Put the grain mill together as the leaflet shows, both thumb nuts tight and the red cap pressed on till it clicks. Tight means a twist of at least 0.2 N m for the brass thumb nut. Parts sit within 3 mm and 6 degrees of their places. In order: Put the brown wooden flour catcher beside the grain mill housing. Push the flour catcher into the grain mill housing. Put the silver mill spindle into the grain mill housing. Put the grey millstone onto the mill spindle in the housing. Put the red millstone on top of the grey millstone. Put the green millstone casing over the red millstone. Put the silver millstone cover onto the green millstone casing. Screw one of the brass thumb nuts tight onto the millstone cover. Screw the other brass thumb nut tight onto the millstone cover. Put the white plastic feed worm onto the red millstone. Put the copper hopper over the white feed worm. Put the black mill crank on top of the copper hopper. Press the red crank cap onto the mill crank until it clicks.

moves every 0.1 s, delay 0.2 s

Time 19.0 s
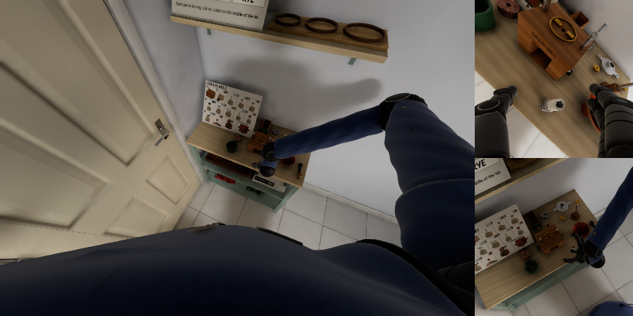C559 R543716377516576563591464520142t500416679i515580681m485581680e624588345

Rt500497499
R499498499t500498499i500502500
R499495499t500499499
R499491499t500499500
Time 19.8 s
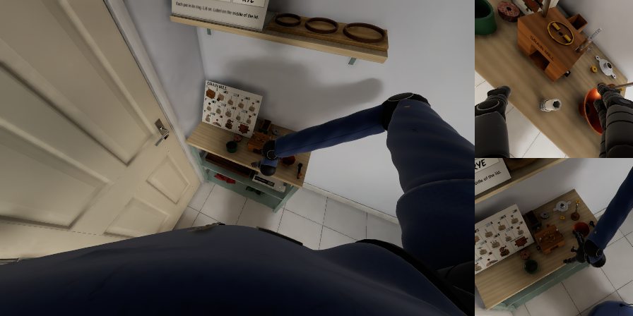C559 R543712377516576563591465520152t500407677i515591678m485590678e625587344

R502488503501503502500t500512500i500488500m500488500
R504489506501505505500t500511500i500489500m500488500
R507489508501506507500t500510499i500490499m500489499
R509486510501507509500t500508499i500490499m500489499
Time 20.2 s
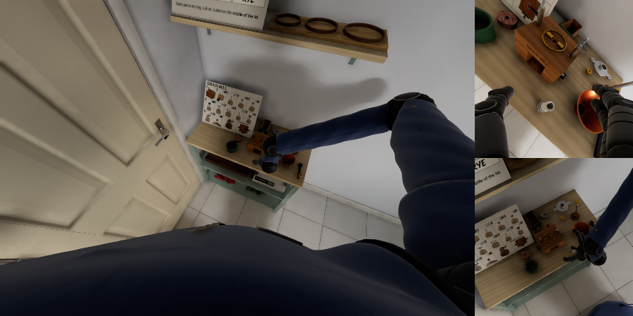C559 R544707378515576563593467518143t500416677i515582679m485582679e627586343

R510485512501509511500t500506500i500489500m500489500
R511484516501510513500t500506500i500488500m500488500
R512483519501512515500t500507500i500488500m500487500
R512482521501513517500t500508500i500488500m500488500
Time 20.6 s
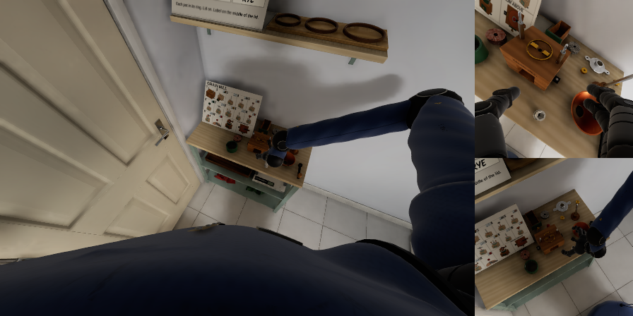C559 R548702384512577562598480505120t500426677i515569678m485568678e636580339

R511483522500514518500t500508500i500488500m500488500
R510486523500514518500t500508500i500488500m500488500
R509488524499515517500t500509500i500488500m500488500
R509490524499515517500t500509500i500488500m500488500
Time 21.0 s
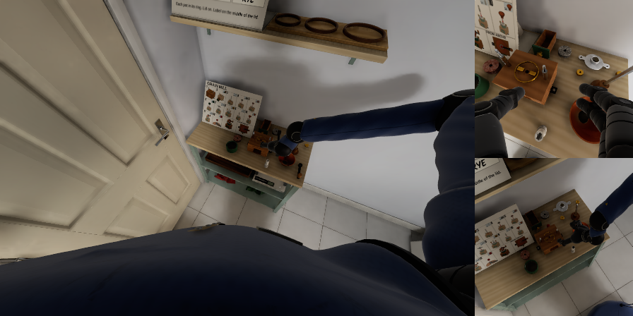C559 R553696393506579561599504486096t500435677i515554678m485553678e648574331

R507491524498515516500t500510500i500488500m500488500
R506493524497515516500t500510500i500488500m500488500
R504494525497516516500t500511500i500488500m500489500
R505496524497516516500t500512500i500495500m500495500e504503494
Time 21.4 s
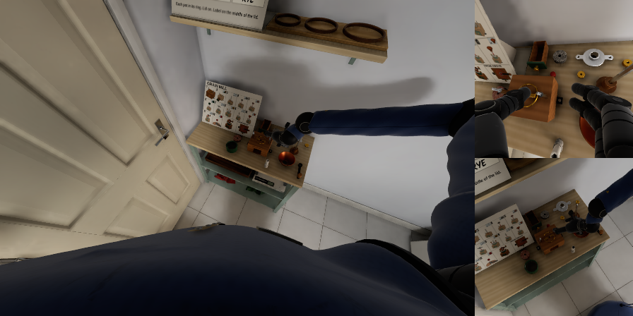C559 R557693403500581558589526464070t500447677i515540678m485538678e654574324

R503497524496516515500t500512500i500495500m500496500
R502497525496516515500t500512500i500497500
R500499525495516514500t500501500i500498500m500499500
R501500525495516514500t500504499i500495499m500495499
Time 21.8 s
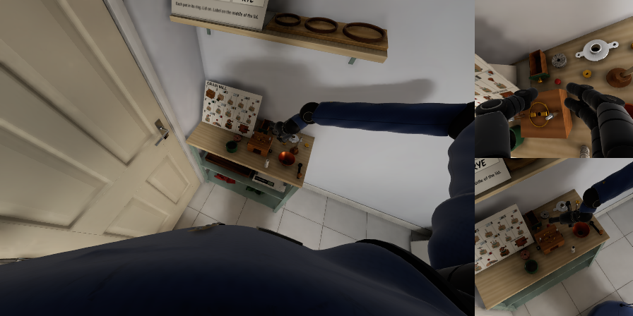C559 R558692414495584554570541442047t500461677i515531678m485530678e655575323

R499501524494516514500t500502500i500499500m500501500
R499502523493517513500t500507499i500497500m500497500
R497502523492517512500t500502500i500501500m500501500
R495503522492517512500t500502500i500499500m500499500
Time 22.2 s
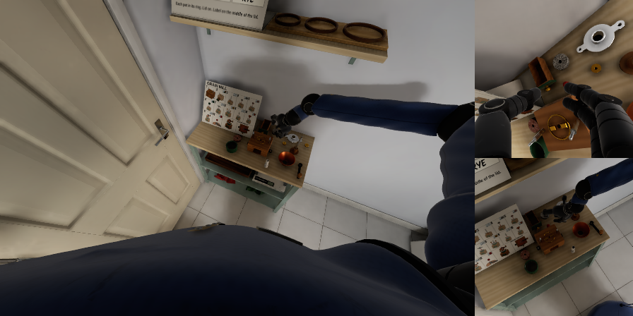C559 R559693424489587549545548425040t500466676i515528678m485528678e653578324

R494504520491517511500t500501500i500502500m500501500
R493505519490516510500i500501500
R492505518488516509500t500501500
R490507515487516509500
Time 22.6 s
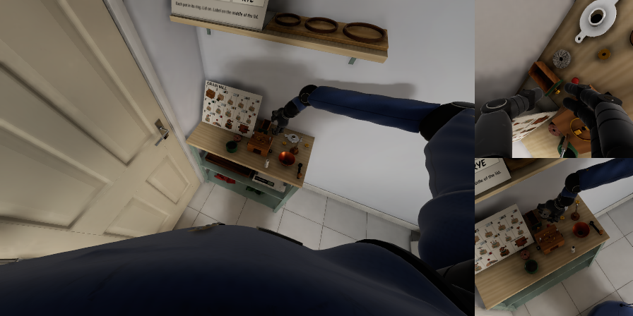C559 R557695434486590540516542411037t500469676i515528678m485528678e647582328

R487508513486516508500e469508522
R486510511486516506500e465507524
R485509510485515504500
R484511507485513503500
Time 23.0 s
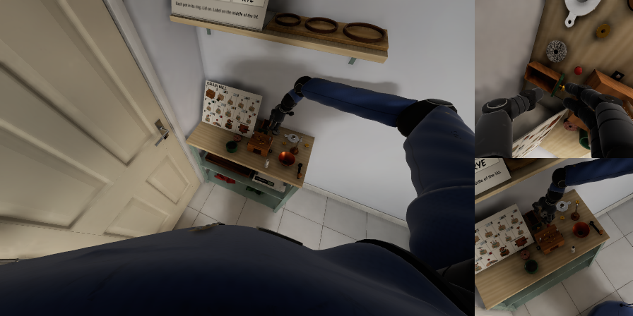C559 R553699440481595526490525404037t500469676i515529678m485529678e637586336

R484509505486511502500
R486509502488509501500
R489506500490506500500
R491505499492504500500
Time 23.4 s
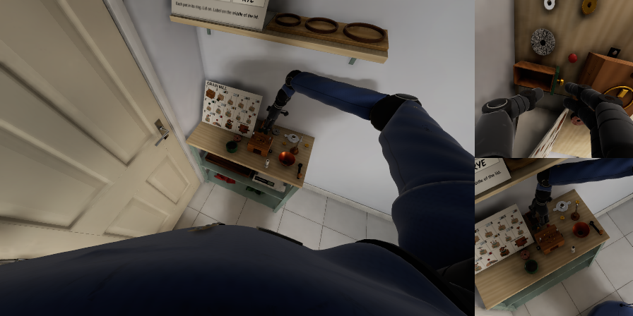C559 R547704442480598509472503404037t500469676i515529678m485529678e621589345

R492503499494503500500
R493502499496503500500
hold
R498499499
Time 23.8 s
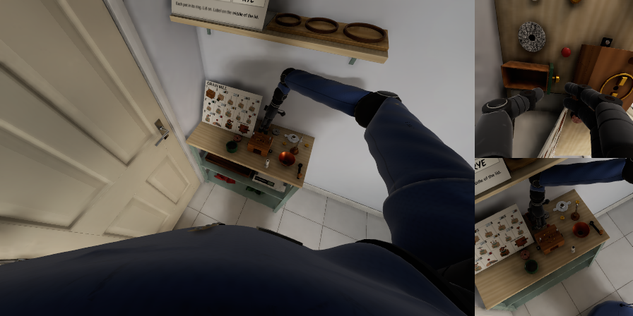C559 R544707442479598500466493406037t500469676i515529678m485529678e611590350

hold
hold
R500504501498502497500
R501510503496504496500
R500518503497503497500
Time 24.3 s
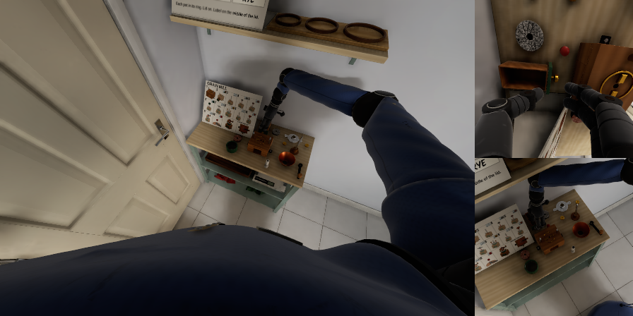C559 R543707442480598499465492407037t500469676i515529678m485529678e609590351

R500523501498502498500
R500523499
R499519499t500503500i500496500m500497500
R500517498501500499500t500504500i500495500m500496500
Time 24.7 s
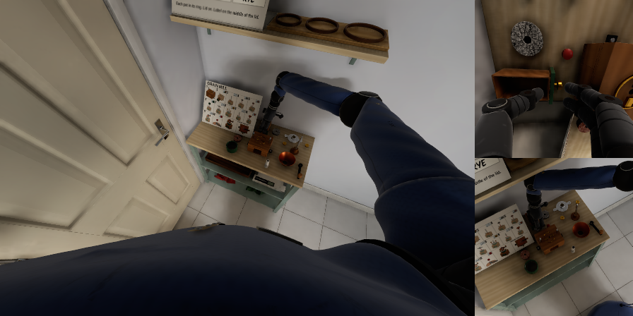C559 R544716443483598495460489409037t500469676i515529678m485529678e600593353

R499514498t500504500
R498507499t500504500i500501500m500496500
Rt500501500i500500501m500501500
Rt500506499i500495499m500496499
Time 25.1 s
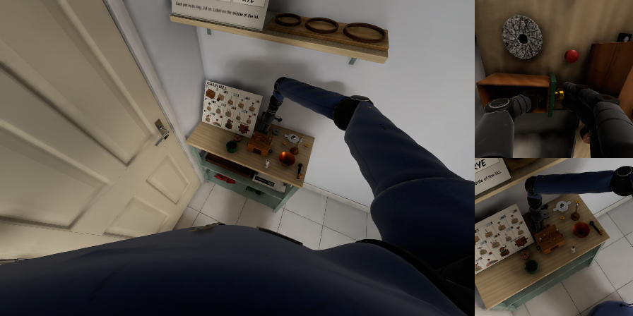C559 R544723443484599495460489409029t500473676i515525678m485525678e596597353

Rt500514495i500487496m500489497
Rt500515494i500487495m500488496
Rt500514495i500488496m500488497
Ri500489497m500489497
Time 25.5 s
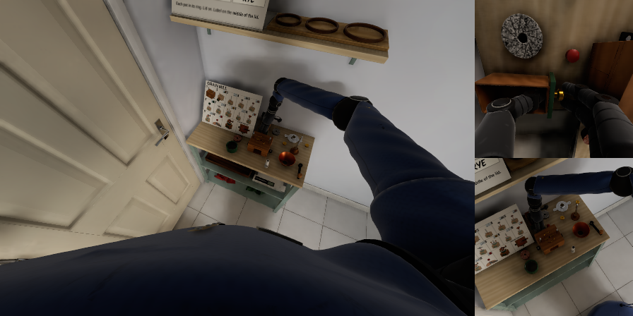C559 R544723443484599496460490409024t500476676i515523678m485523677e596597353

Rm500490497
Ri500490497
Rt500512496m500491497
Ri500491497
hold
R499496499
R499487499
R500477499
